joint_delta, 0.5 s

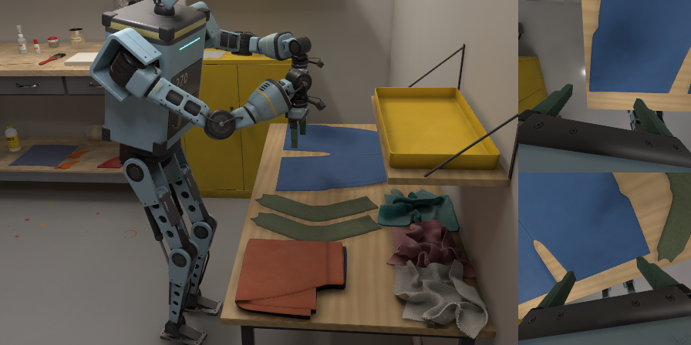R joints 60 -8 -38 72 26 -115 44, 499 6 950, 0 0 -100, 0 -100 0, 110. L joints 39 67 -28 106 71 -98 26, 394 447 956, 0 0 -100, 0 -100 0, 110. Torso joints 505. Base. Camera 941 -1744 1717, -29 85 -45, 95 30 -4

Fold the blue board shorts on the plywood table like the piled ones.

R500500500501500500500500 L500500500501500500501500 B502508496
